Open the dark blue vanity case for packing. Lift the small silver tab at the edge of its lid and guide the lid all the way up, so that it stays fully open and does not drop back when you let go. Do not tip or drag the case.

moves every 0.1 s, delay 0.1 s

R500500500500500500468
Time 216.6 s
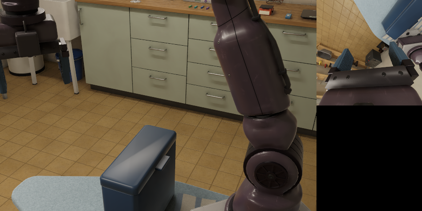C529 R445567393500600500594500535094e516514371

R507503501500498500500
R517508503500494500500
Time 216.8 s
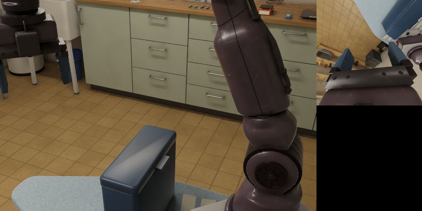C529 R445567393500600500594500535079e516514371

R529514504499490499500
R539520506499486499500
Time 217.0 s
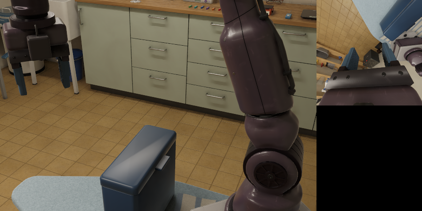C529 R450570394500600500591500541062e519513370

R544523507499485499500
R545524507499484499500
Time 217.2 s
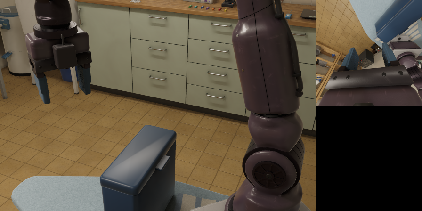C529 R459574395501600499586500551062e525511369

R544525507499484499500
R544526507499485498500
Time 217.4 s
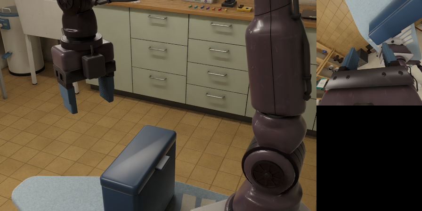C529 R469580397501600498579500561062e532509367

R543527506499485498500
R542529506499484499500
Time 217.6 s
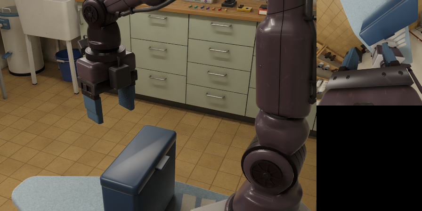C529 R479586398503600498572500570062e537509365

R540530507499484499500
R539532506499484498500
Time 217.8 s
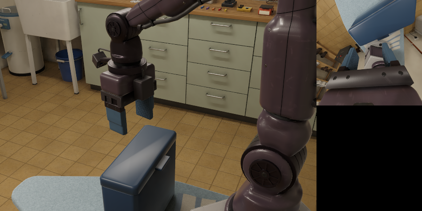C529 R488593399503600497562500578062e540509363

R535531505499485498500
R530529505500487499500
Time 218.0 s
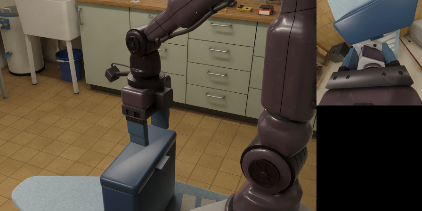C529 R496600400505600497553500585062e542508363

R522524504500490499500
R514517502500493499500
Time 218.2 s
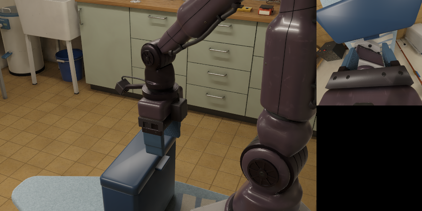C529 R502606401506600497544500590062e542508363

R507509501500496500500
R503503500
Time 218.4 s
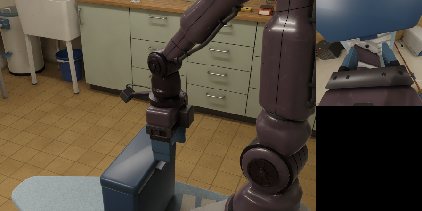C529 R505609402506600497540500592062e540509364

hold
hold
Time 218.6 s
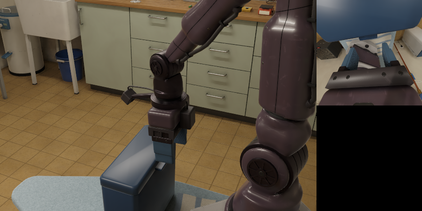C529 R505610401506600497540500592062e540509364

R499510500499500499497
R498520500499501498496
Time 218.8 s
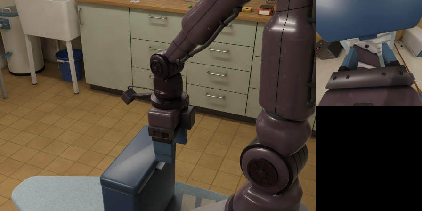C529 R505610402506600497540500592061e540509364

R499522499
R500519499500500499497
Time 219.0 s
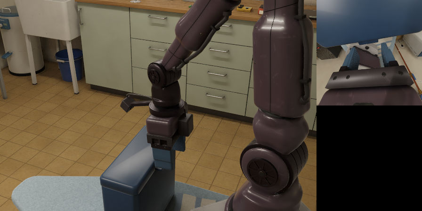C529 R505615402508600496541500591058e536509368

R500513500
R500506500500500500497
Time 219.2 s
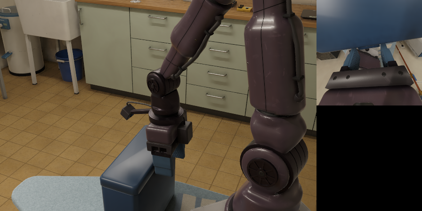C529 R505619401508600496540500591055e532510371

R500502500
R500500500500500500497
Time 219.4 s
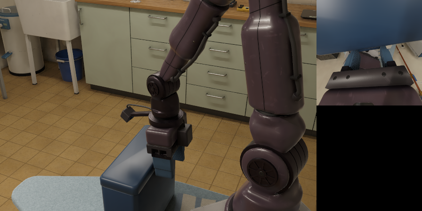C529 R505620401508600496540500591052e531510372

hold
hold
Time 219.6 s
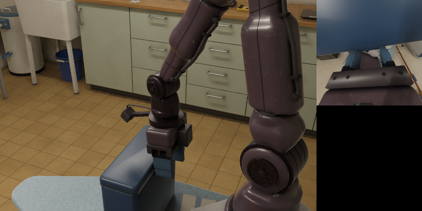C529 R505620401508600496541500591050e531510372

R499495500
R499490500
R498484501
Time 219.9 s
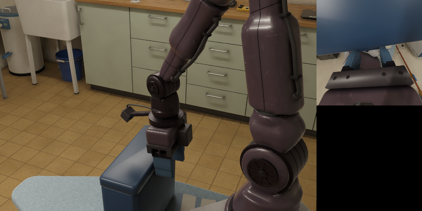C529 R505619401508600496541500591050e532510371

R497481501
R495480502
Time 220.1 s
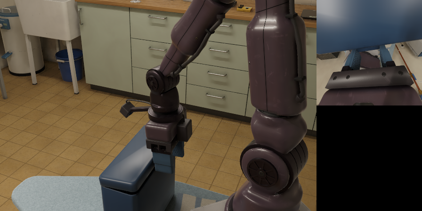C529 R504615402508600496541500591050e536509368

R494480503
R492481504
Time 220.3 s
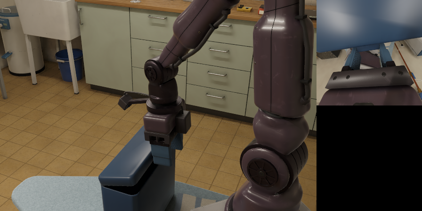C529 R504611402508600496541500591050e537509367

R490483504
R489484505
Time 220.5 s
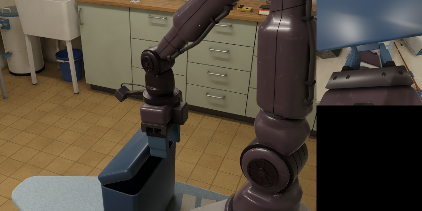C529 R502607403508600496540500591050e538509366

R487484506499500498500
R484484507497500493500
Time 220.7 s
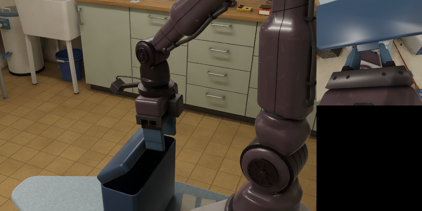C529 R500603404509600496540500591050e539509365

R483485507495500487500
R484488507493500484500
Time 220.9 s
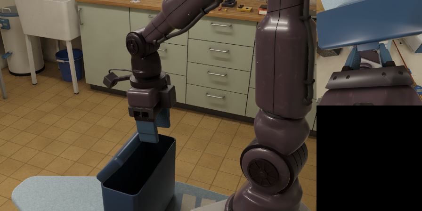C529 R496600405513599494540500591050e536509367

R486490506493500483500
R486492506493500483500
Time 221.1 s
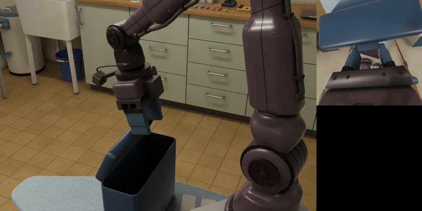C529 R492596407528595487540500591050e526511374

R486494506493500483500
R486495506493500483500
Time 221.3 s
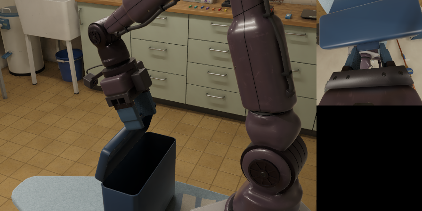C529 R489594409541590482540500592050e519514378

R486496506493500483500e466519515
R488498505494500485500
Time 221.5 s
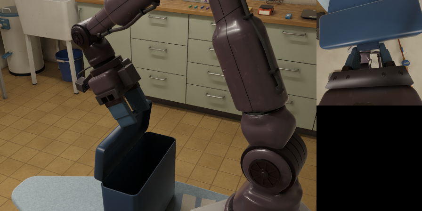C529 R486594410549584478540500592050e515516380

R490499504495500488500
R493500503496500492500
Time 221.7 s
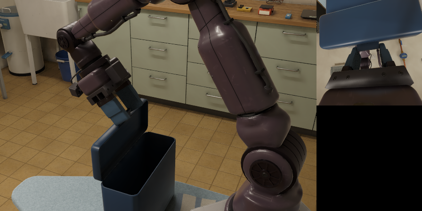C529 R483593411561575473540500591050e506522385

R495500502497500494500
hold
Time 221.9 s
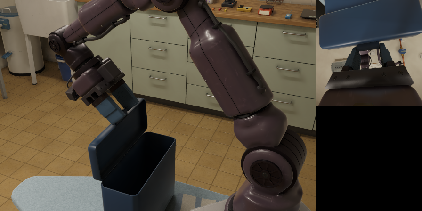C529 R482592412564571472540500591050e505524385

hold
R500501500
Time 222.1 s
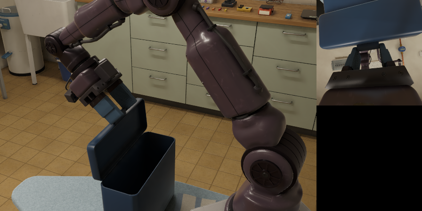C529 R481592412566569471540500591050e503525386

hold
R500501500500500500512
hold
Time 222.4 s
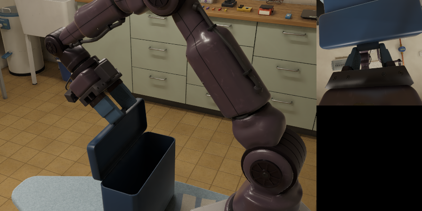C529 R481592412566569471540500591050e503525386

hold
hold
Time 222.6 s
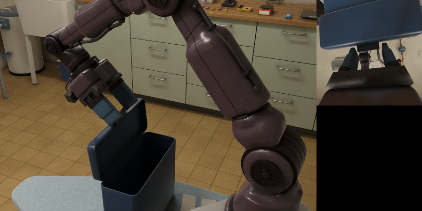C529 R481593412566569471540500591062e503525386

R500499500501500501532
R499493501502500505500
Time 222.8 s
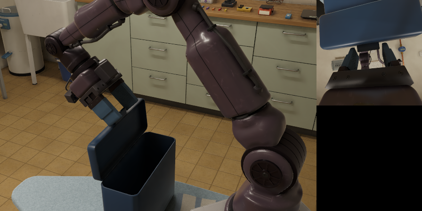C529 R481593412566569471540500591072e503525386

R499485501504500509500
R500475500505500513500
